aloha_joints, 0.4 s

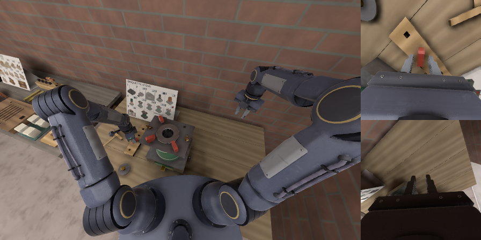R joints -13 15 -28 96 -14 67 43, 427 -344 1106, 0 -1 -100, -79 -61 1, 26. L joints 8 47 -10 101 -26 29 119, 458 291 847, 0 0 -100, 93 36 0, 38. Torso joints 587. Base. Camera 45 -5 1593, 60 -4 -80, -6 -100 0
[0.143, 0.824, -0.166, 1.766, -0.452, 0.514, 2.082, 0.35, -0.221, 0.256, -0.489, 1.669, -0.246, 1.170, 0.755, 0.24, 0.587, 0.000, 0.000, 0.000]

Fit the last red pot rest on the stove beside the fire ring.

[0.148, 0.862, -0.177, 1.764, -0.457, 0.471, 2.084, 0.35, -0.221, 0.256, -0.489, 1.668, -0.246, 1.170, 0.754, 0.24, 0.587, 0.000, 0.000, 0.000]
